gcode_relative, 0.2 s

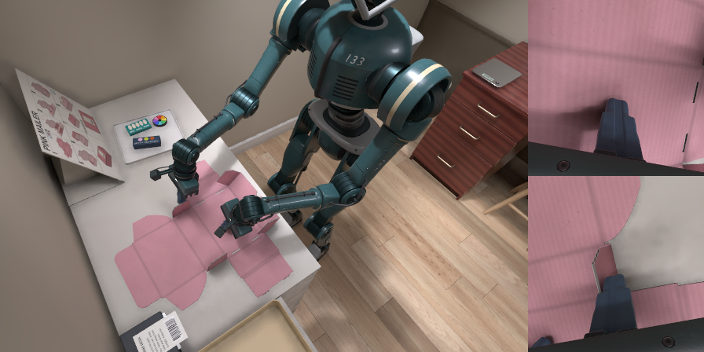R 585 -106 64, 27 5 -96, -1 -100 -5, 0. L 507 32 17, 19 -40 -90, -12 -92 38, 0. Base. Camera 737 460 977, -39 -43 -81, -79 61 5

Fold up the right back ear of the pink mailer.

T1 G91 G1 X1.1 Y20.7 Z-16.8 A2.7 B0.0 C0.9 S0.4
